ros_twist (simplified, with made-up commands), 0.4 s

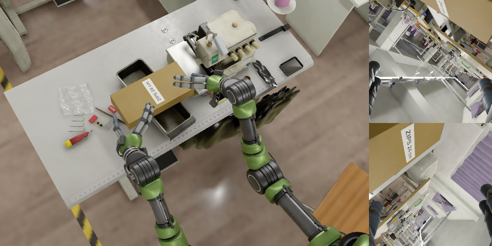R 860 -314 267, 85 39 -35, -6 74 67, 126, tips 0 -75 146, 12 74 147, -12 74 147. L 888 -79 259, 69 -71 -10, 54 61 -58, 126, tips 0 75 145, 12 -74 147, -12 -74 147. Camera 432 288 1542, 22 -34 -91, -70 -71 9

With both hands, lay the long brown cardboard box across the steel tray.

finished: true
